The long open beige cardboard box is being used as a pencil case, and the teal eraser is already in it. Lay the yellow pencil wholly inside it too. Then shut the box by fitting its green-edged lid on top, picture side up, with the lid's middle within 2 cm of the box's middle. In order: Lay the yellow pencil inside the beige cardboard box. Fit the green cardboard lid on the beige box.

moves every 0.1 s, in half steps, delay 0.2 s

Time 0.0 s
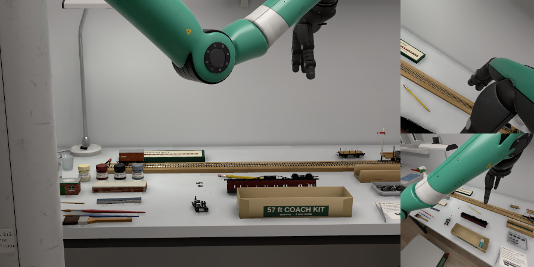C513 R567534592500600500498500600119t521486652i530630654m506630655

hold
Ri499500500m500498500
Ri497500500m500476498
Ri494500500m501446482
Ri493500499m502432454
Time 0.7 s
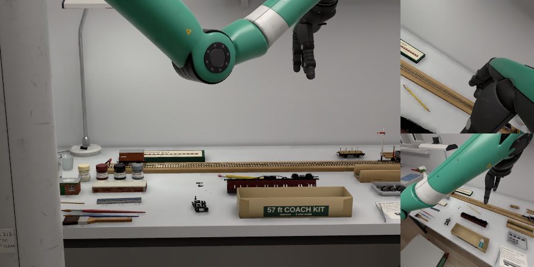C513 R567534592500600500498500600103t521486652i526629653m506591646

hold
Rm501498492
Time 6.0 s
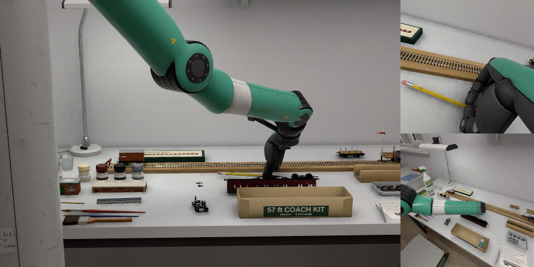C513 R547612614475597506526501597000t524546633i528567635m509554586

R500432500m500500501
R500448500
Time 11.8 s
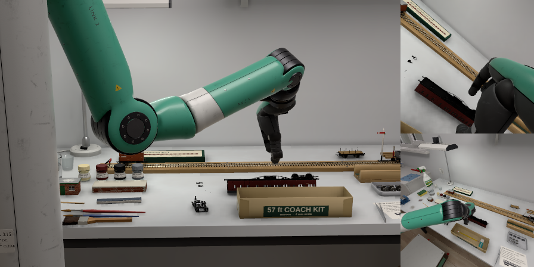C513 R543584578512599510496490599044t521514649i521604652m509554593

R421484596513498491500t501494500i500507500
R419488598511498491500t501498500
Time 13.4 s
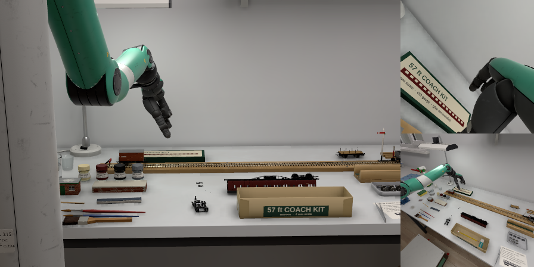C513 R474589663540592501498500600068t521498654i521618655m509554593

R493518510
R500506504
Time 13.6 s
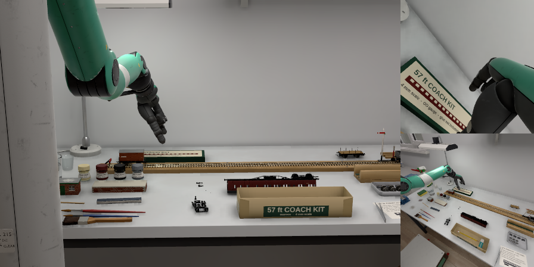C513 R470594666541591500498501600068t521498654i521618655m509554593

hold
hold
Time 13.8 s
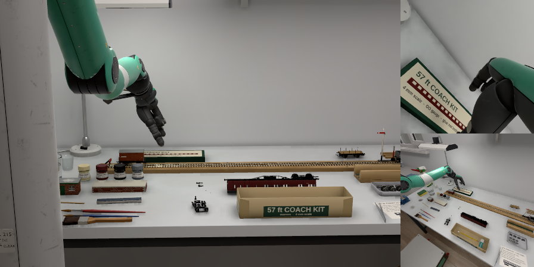C513 R470595667541591501498500600068t521498654i521618655m509554593

R502520498
R502538500t500501500i500498500
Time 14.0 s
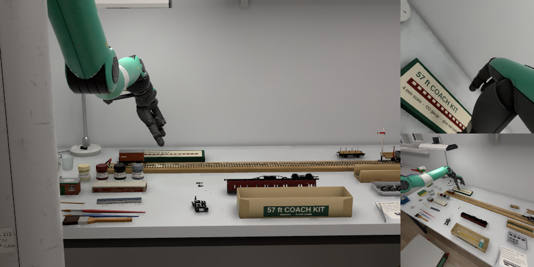C513 R470595668541591501498500600068t521498654i521618655m509554593

R502550500t500502500
R502550500t500506501i500494501m500500497
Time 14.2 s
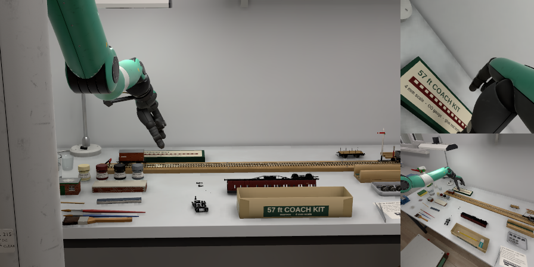C513 R470599667541591501498500600067t521498654i521618655m509554593

R500542500t500499500i499500500m500500501
R500528500t500502500i500497500m500500499
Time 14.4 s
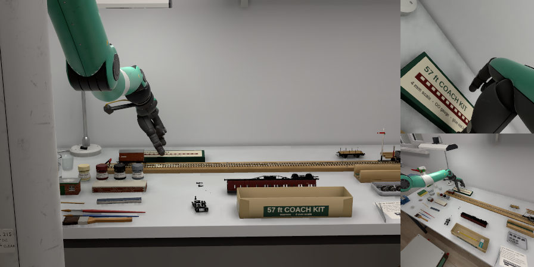C513 R470604667541591501498500600065t522499654i521616655m509554593

R500514500t500498499i500502499m500500502
Rt500500499i501500500
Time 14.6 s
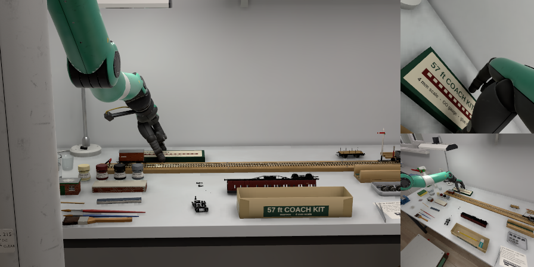C513 R470608667541591501498500600063t521501654i521614655m509554592

Ri500503500
Rt500502500i500497500
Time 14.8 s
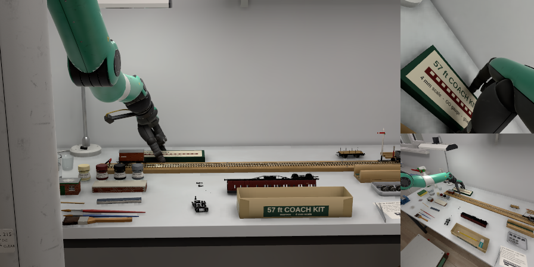C513 R470610667541591501498500600063t522501654i521614655m509554592

Rt500508500i500491500
Rt500511500i500489500
Rt500506500i500499500
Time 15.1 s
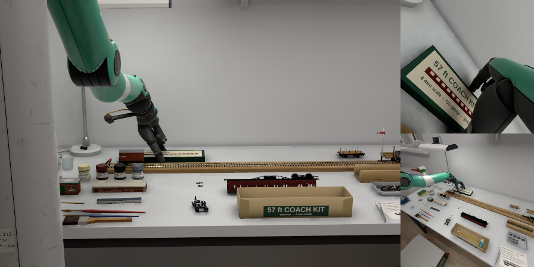C513 R470610667541591501498500600064t522501653i521615655m509554593

Rt500506500i500497500m500500498
Rt500508500i501493500m500499496
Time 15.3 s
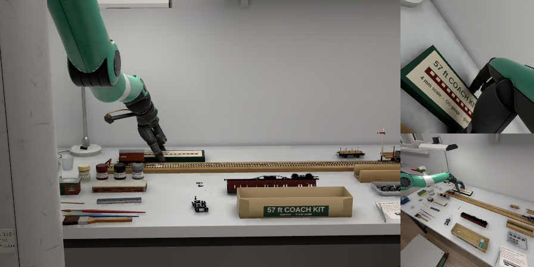C513 R470610667541591501498500600054t522507653i522608655m509554593

R500498500t500507500i501491500
R500490500t500508500i501490500m500500496
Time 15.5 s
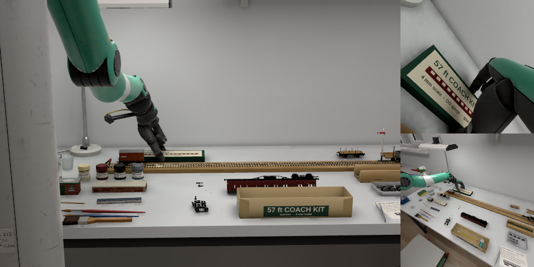C513 R470610667541591501498500600053t522508653i521609655m509554593

R500480500t500508500m500500496
R500468500t500509500m500500496
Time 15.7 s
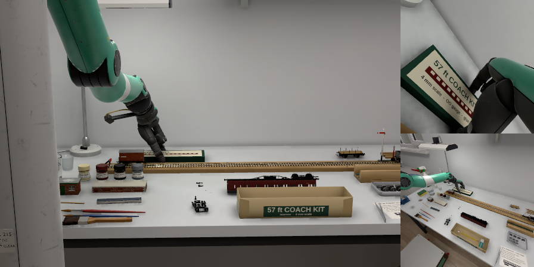C513 R470609667541591501498500600050t522509653i522607655m509553590

R500460500i500491500m500500496
R500450500
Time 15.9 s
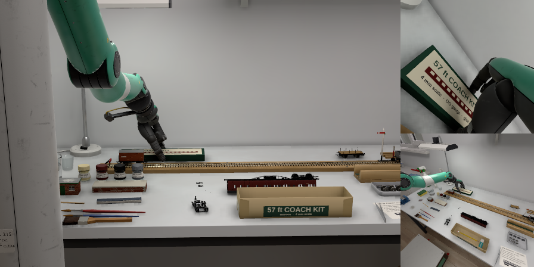C513 R470607667541591501498500600050t521509653i522606655m509554588

R500446500m500500496
R500456500
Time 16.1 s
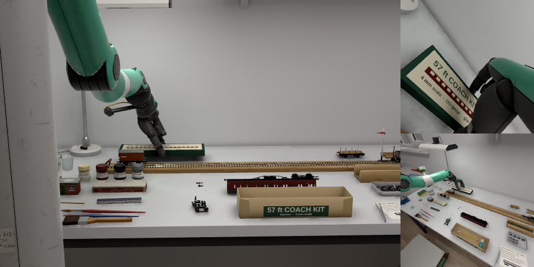C513 R470603667541591501498500600050t521510653i522606655m509554585

R500472500m500500497
R500486500m500501498
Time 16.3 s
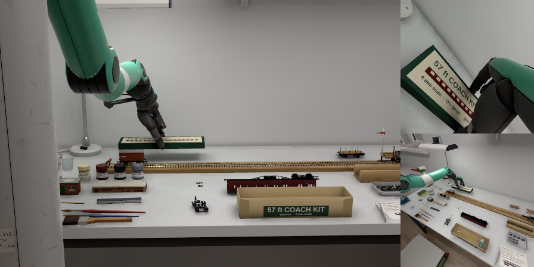C513 R470597667541591501498499600050t521509653i521606655m509554583

hold
Rm500502498
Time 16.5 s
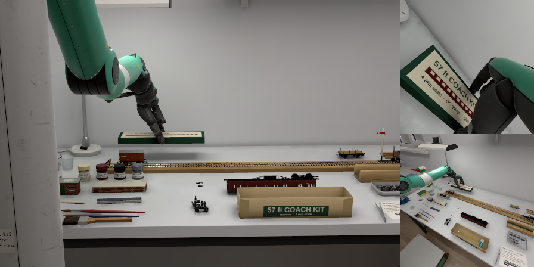C513 R470594667540591501498500600050t521509653i521606655m509554581

hold
R502498498
R509490489
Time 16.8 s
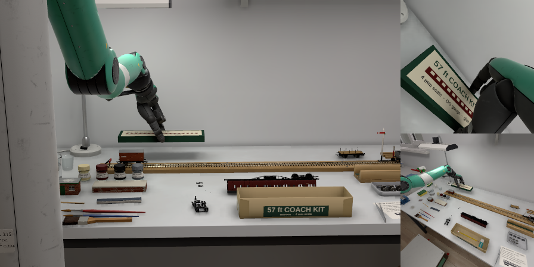C513 R470593667541591501498500600051t521509653i521606655m509555580

R518480473498500500500
R533468454
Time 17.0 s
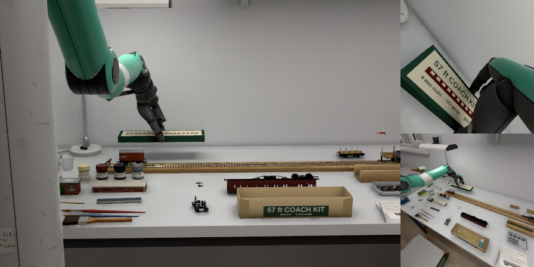C513 R470593667541591501498500600051t521509653i521606655m509556579

R549462435498500498500
R562468416496500498500
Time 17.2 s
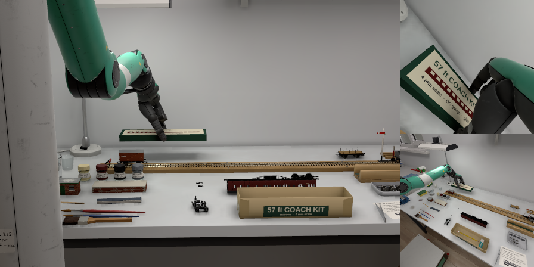C513 R472591664541591501498500600051t521509653i521606655m509556579

R567478407494500498500
R571490401494502498500
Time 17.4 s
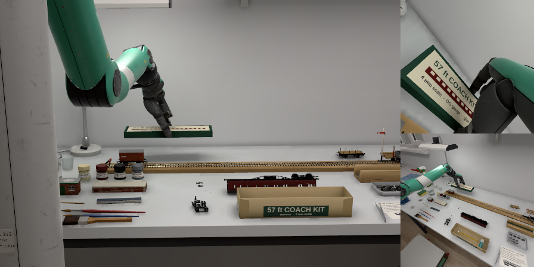C513 R478586658541591501498500600051t521509653i521606655m509556579

R571498401494502498500
R573500401
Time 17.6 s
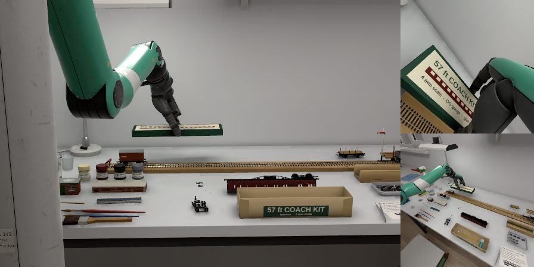C513 R485584647542591499497502600051t521509653i521606655m509556579

R573500401494500498500
R574502399494502496500
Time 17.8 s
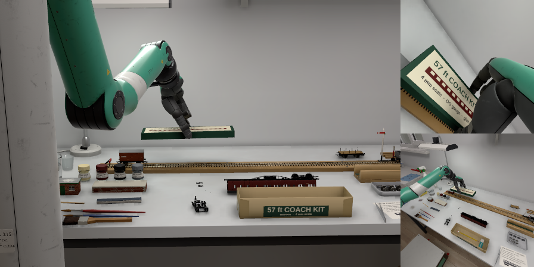C513 R493583636542591498498503600051t521509653i521606655m509556579

R573502401494502496500
R571500401
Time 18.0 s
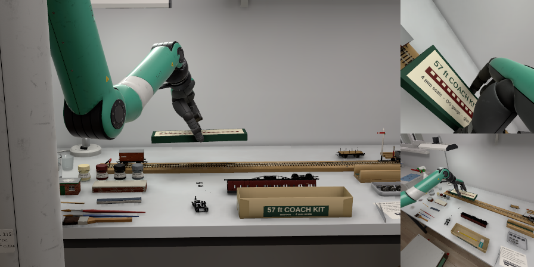C513 R502583625543590497497505600051t521509653i521606655m509556579

R571500401494502498500
R574502399
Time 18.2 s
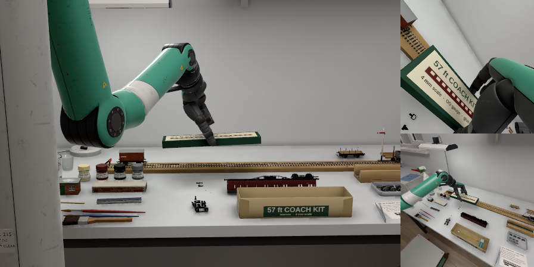C513 R510583614544590496498506600051t521509653i521606655m509556579

R573502401494500498500
R573500401494500496500
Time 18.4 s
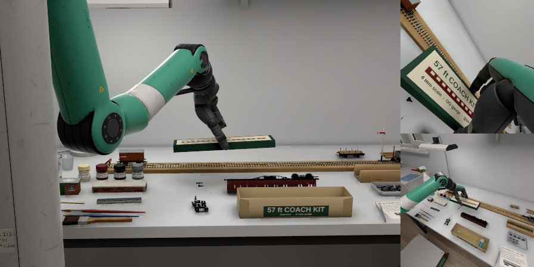C513 R518583603545589494498507600051t521509653i521606655m509556579

R571500401494502496500
R571504401494502498500
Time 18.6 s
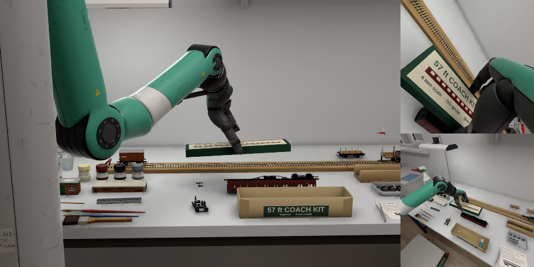C513 R526583592545589493498509600051t521509653i521606655m509556579

R571510403
R565514410496502498500
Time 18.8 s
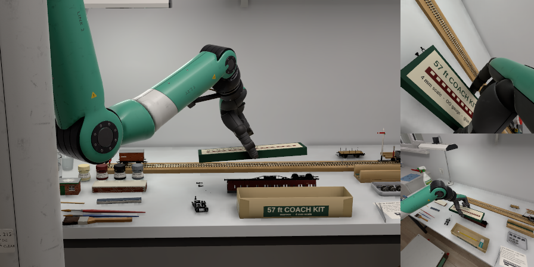C513 R535583581547588492498510599051t521509653i521606655m509556579

R556516424494502498500
R540516447
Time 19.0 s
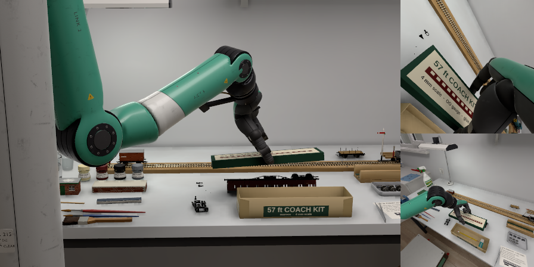C513 R543584570547588491498511599051t521509653i521606655m509556579

R525510466
R511504483
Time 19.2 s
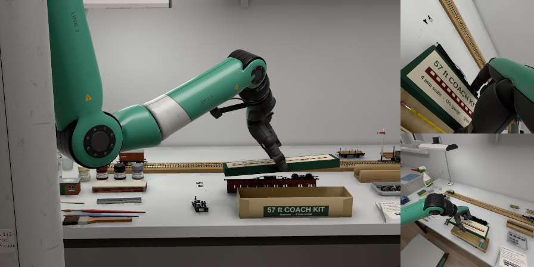C513 R549586561547587490498512599051t521509653i521606655m509556579

hold
hold
